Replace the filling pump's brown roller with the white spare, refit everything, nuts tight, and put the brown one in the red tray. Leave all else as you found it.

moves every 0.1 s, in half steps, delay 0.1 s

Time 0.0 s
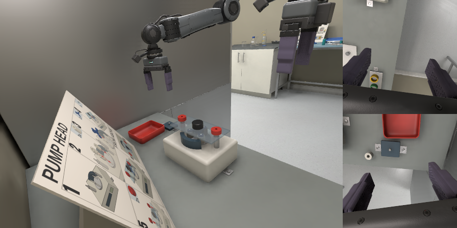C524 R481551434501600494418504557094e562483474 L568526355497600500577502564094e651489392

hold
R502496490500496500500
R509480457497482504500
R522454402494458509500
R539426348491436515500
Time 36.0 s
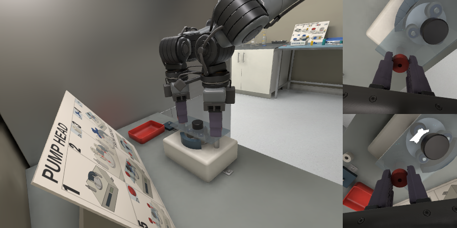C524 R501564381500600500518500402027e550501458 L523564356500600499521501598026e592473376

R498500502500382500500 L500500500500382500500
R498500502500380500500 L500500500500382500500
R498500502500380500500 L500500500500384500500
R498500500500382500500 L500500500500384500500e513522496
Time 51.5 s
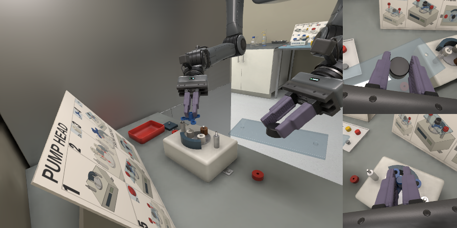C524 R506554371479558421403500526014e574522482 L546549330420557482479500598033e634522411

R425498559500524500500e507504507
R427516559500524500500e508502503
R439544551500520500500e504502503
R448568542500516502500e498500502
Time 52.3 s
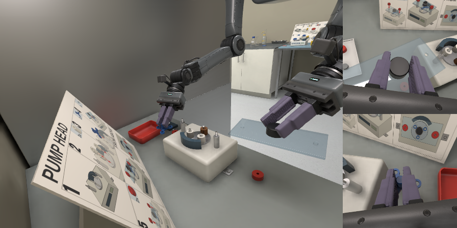C524 R481574390459557429414500551014e573523484 L546549330420557482479500598033e634522411

R483566515e485492483
R493544505500502500500e488494486
R500526502
R500512502
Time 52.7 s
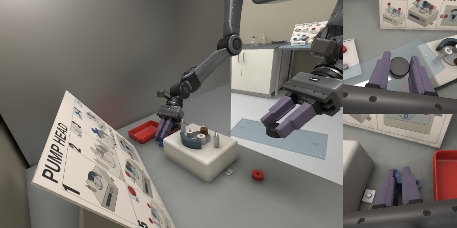C524 R478587393456557431416500554014e569521482 L546549330420557482479500598033e634522411

hold
hold
hold
R500500500500500500510
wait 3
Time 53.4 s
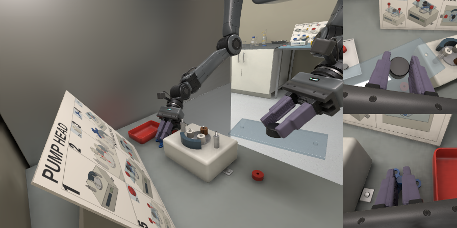C524 R478588393456558431416500554014e568521482 L546549330420557482479500598033e634522411

hold
hold
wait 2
R500494500
R500486500500500500510
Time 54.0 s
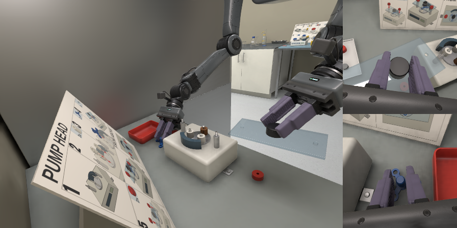C524 R478588393456558431416500554024e568521481 L546549330420557482479500598033e634522411

R502474498
R505460497
R512442490500496500500e521504508
R523430484500490500500e520506513
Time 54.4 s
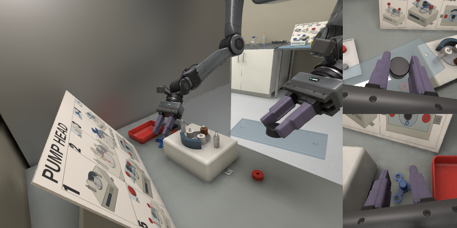C524 R479581393456558431415500553034e571522482 L546549330420557482479500598033e634522411

R534420479500486500500e518506515
R543418473498484500500e516504511
R546422469498482500500e509502508
R548436469500480500500e505502505
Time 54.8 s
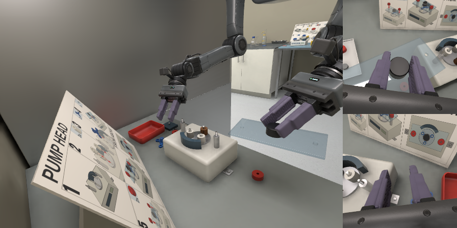C524 R486565389462557427411500546034e576523484 L546549330420557482479500598033e634522411

R552458468500478502500e504500499
R559478463498476500500e498500502
R570494457498474500500e494500499
R572504455498472500500e497498493
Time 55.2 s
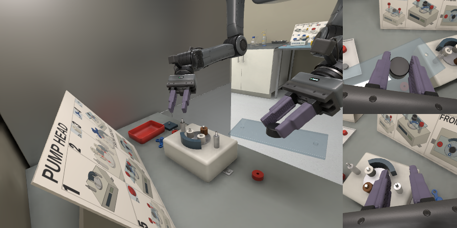C524 R499555380476557421404500529034e576523485 L546549330420557482479500598033e634522411

R572514457498472500500e498496489
R565524460498474500500e489496492
R547540473500482500500e491498492
R527550486500490500500
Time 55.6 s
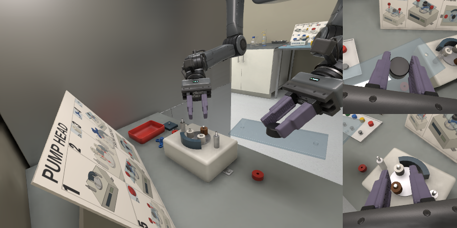C524 R514559371492556418400500509034e575523484 L546549330420557482479500598033e634522411

R511548494
R502540498500498500500
R498528502
R498514502
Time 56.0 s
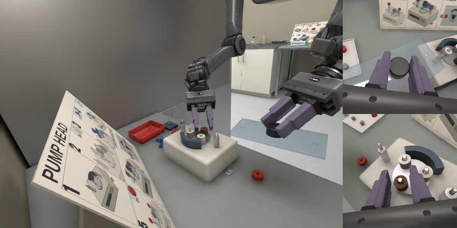C524 R517569370495556417400500506034e574522483 L546549330420557482479500598033e634522411

R500506500
hold
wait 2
R502500500500500500480
R504500501
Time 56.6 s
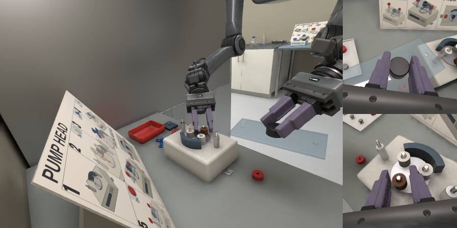C524 R516570370495556417400500506034e573522482 L546549330420557482479500598033e634522411

hold
hold
hold
hold
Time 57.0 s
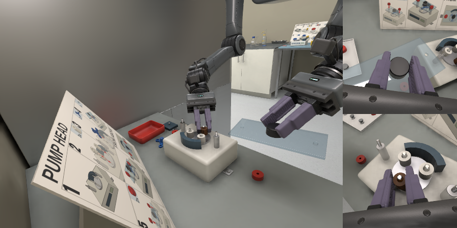C524 R517570370495556417400500506022e574522483 L546549330420557482479500598033e634522411

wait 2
R500494498
R500488498
R500476500
R500466500
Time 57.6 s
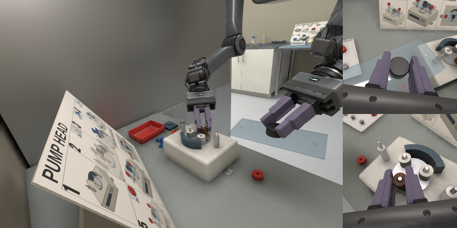C524 R517568370495556417400500506021e574522483 L546549330420557482479500598033e634522411

R498460500
R493458503500502500500e499502508
R479458517500506500500e501502508
R460464532500510500500
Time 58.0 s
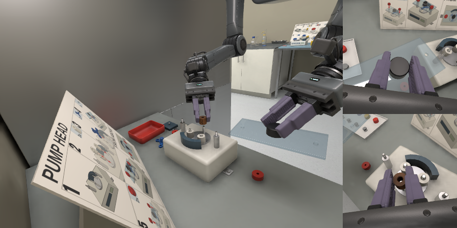C524 R516561370494556417400500507021e575522483 L546549330420557482479500598033e634522411

R442474545500516500500
R428486555500520500500e503504509
R423502560500520500500e506502501
R423516560500520500500
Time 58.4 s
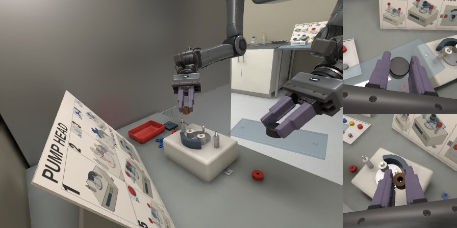C524 R502555381484556419402500520021e576523485 L546549330420557482479500598033e634522411

R425530559500522500500
R423540560500522500500e493500507
R425546560500522500500e492498499
R425546559500520502500e485498504
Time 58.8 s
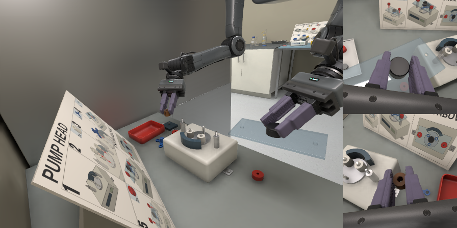C524 R486562395471556422406500535021e574523486 L546549330420557482479500598033e634522411

R425546560500520502500
R425544560500522500500e478496496
R434542554500520500500e479494492
R446540544502516500500e476496500
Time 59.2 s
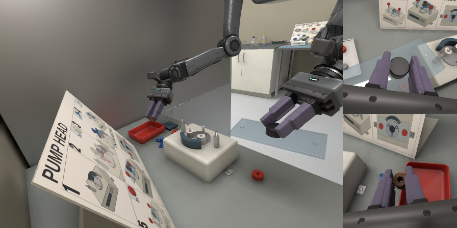C524 R469572408459555427413500549021e570523486 L545549330420557482479500598033e634522411

R462530532502512500500
R479518517
R493508505500502500500
hold
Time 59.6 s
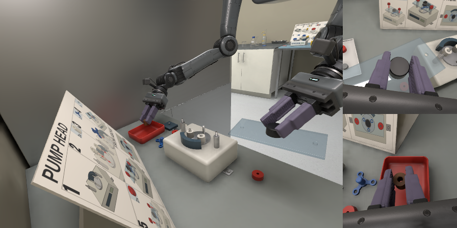C524 R462578414454556431416500555021e565522487 L546549330420557482479500598033e634522411

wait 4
R500500498
hold
hold
hold
R500506500
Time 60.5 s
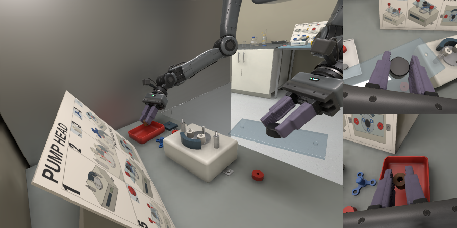C524 R462578413454556431417500555021e565522486 L546549330420557482479500598033e634522411

R500516500
R500528500e493496493
R500536500e490494486
R500534500e489494490
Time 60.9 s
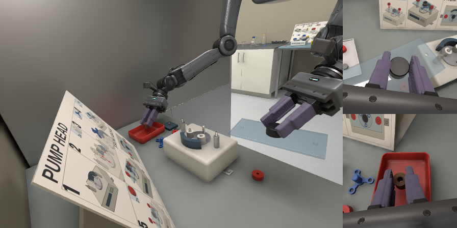C524 R462581413454556431417500555021e564522486 L546549330420557482479500598033e634522411

R500528500
R500520502
R500512500
hold
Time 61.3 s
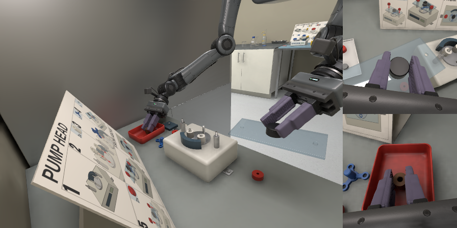C524 R462588413454556431417500555021e561521485 L546549330420557482479500598033e634522411

hold
R500500500
hold
R500500500500500500510
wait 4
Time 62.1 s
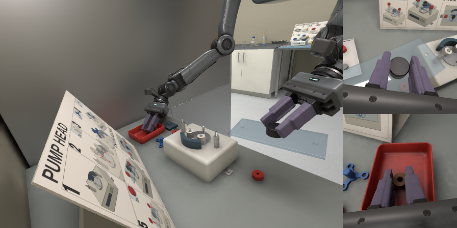C524 R462588413454556431417500555021e561521485 L546549330420557482479500598033e634522411

hold
hold
hold
R500494500
R500488500
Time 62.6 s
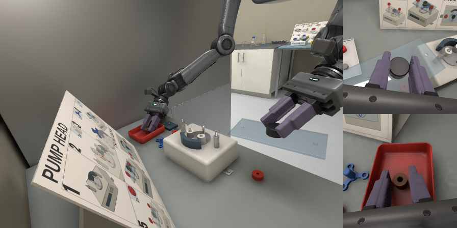C524 R462588413454556431417500555031e561521485 L546549330420557482479500598033e634522411

R500476500
R502466500500500500505
R512464500
R526466500500498500500
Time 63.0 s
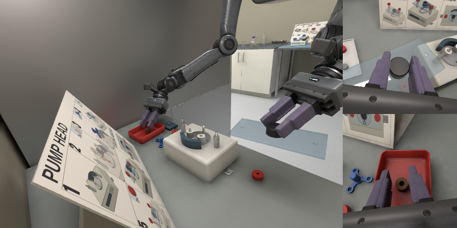C524 R463582414454556431417500555031e564521484 L545549330420557482479500598033e634522411

R547476500500494498500
R562488502502492498500e553510513
R564496503502494500500e551512523
R560500504500494500500e543512532
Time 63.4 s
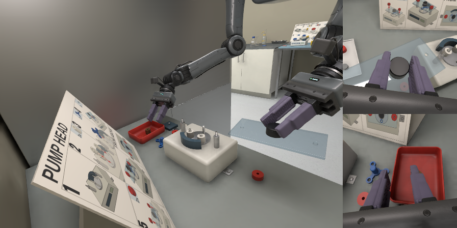C524 R474578414457557430414499552036e574523485 L546549330420557482479500598033e634522411

R557500501500494498500e535510534
R555500501500494498500e536506530
R559502502500494500500e538504529
R562506502500492500500e537504535
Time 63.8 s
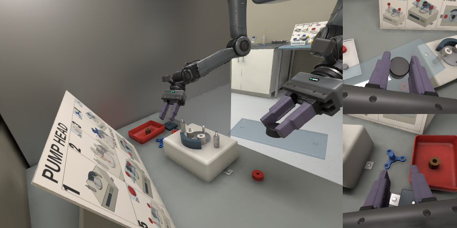C524 R486578414461558428412500548036e583525492 L545549330420557482479500598033e634522411

R564510503502492498500e537504531
R558512504502494498500e534502530
R542512501500496500500e522500524
R522510502
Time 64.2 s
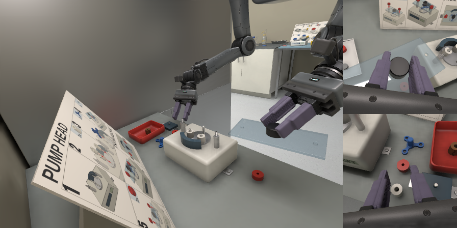C524 R500580415465559427410500544036e592526499 L546549330420557482479500598033e634522411

R508504499500498500500
hold
hold
hold
hold
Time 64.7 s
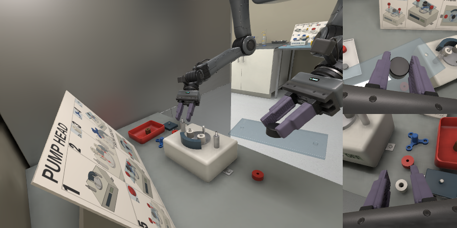C524 R502581415465559427410500543036e593525500 L546549330420557482479500598033e634522411

hold
R500504498
R503510496
R503520494
R501528494
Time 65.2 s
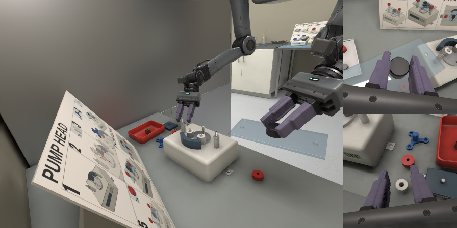C524 R502582415465559427410500543036e593525500 L546549330420557482479500598033e634522411

R500530498
R500526500500500500478
R500518500
R500512500
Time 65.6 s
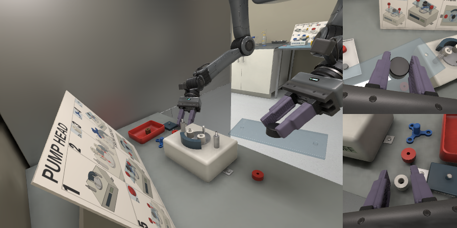C524 R502588414465559427410500543036e591526499 L546549330420557482479500598033e634522411

hold
hold
hold
hold
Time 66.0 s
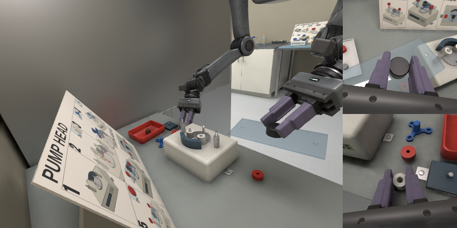C524 R502589414465559427410500543021e591526499 L546549330420557482479500598033e634522411

R500500500500500500492
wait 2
R500494500
R500486498
R502472490500498500500
R506456479500494500500
R510440465500492500500e501500496
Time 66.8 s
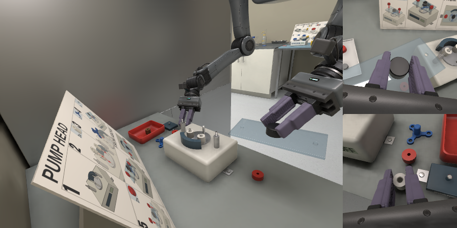C524 R502586413466559427409500542021e592526499 L546549330420557482479500598033e634522411

R516430454500490500500e492502499
R519432444500486500500e488500490
R521438437500484500500e481498479
R524450427500482500500e469498477
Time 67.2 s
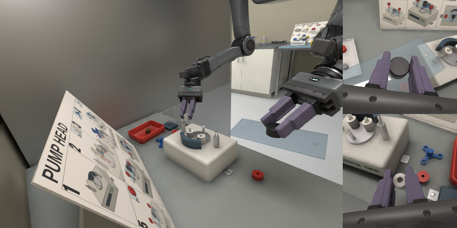C524 R505572404472559424406500535021e591526498 L546549330420557482479500598033e634522411

R528460419498480500500e464498470
R528468416498478500500e460496463
R531474414500478500500e454492462
R528480419500480500500e458490461
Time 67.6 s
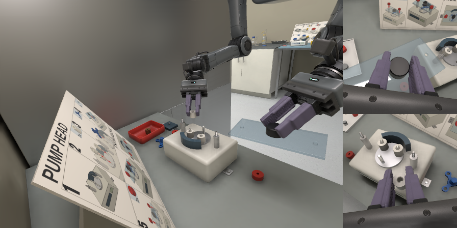C524 R510564389482559421403500523021e584525491 L546549330420557482479500598033e634522411

R524488431500482500500e464488462
R518498450500486500500e470490475
R511508471500492500500e475494490
R504512488e486498500
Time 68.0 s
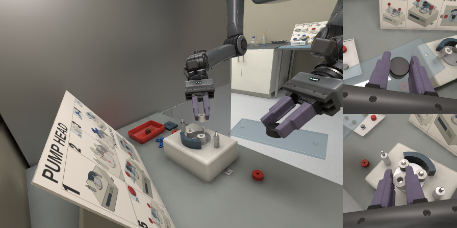C524 R516560371494559419400500507021e575523483 L546549330420557482479500598033e634522411

R500510498
hold
hold
R500500500
